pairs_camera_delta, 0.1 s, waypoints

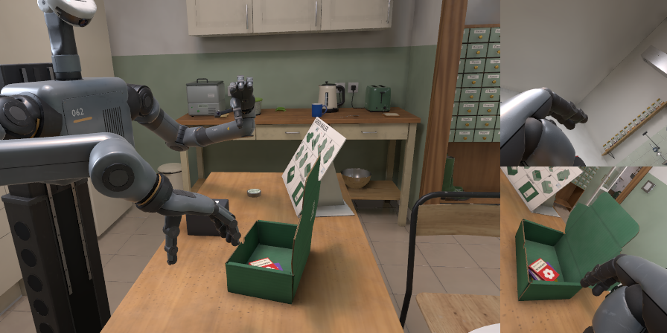R -92 145 662, 14 92 36, 85 -30 44, 94, tips 17 -9 123, 29 101 125, 6 102 125, -18 102 121. L -32 -165 974, 5 58 -81, 5 81 59, 92, tips 17 8 123, 28 -98 126, 6 -102 125, -18 -102 121. Base. Camera 522, -3 -95 -30

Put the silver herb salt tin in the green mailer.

R: position x=+0 y=+0 z=+0 rotation rx=-0.1 ry=+0.4 rz=+0.1 grip=+1 thumb thumb_x=+0 thumb_y=-1 thumb_z=+0 index index_x=+0 index_y=+0 index_z=+0 middle middle_x=+0 middle_y=+0 middle_z=+0 ring ring_x=+0 ring_y=+0 ring_z=+0 | L: position x=+76 y=-10 z=+37 rotation rx=-11.5 ry=-18.7 rz=+6.6 grip=+1 thumb thumb_x=+0 thumb_y=+0 thumb_z=+0 index index_x=+1 index_y=-4 index_z=-1 middle middle_x=+0 middle_y=+0 middle_z=+0 ring ring_x=+0 ring_y=+1 ring_z=+0 | base forward=+0 left=+0 turn_left=+0.0
